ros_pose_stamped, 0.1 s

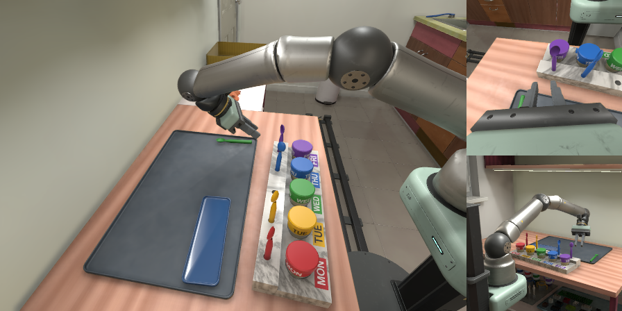R 561 -148 106, -71 -20 -67, -26 97 -2, 25. Base. Camera 549 442 491, 10 -77 -63, -99 -13 1
pose: {position: {x: 0.5614, y: -0.1479, z: 0.1059}, orientation: {x: 0.115, y: -0.907, z: 0.062, w: 0.401}}
gripper: {position: 0.0253}
base: {forward: 0.0000, left: 0.0000, turn_left: 0.000}

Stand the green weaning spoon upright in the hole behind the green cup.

pose: {position: {x: 0.5855, y: -0.1697, z: 0.1011}, orientation: {x: 0.089, y: -0.937, z: 0.044, w: 0.335}}
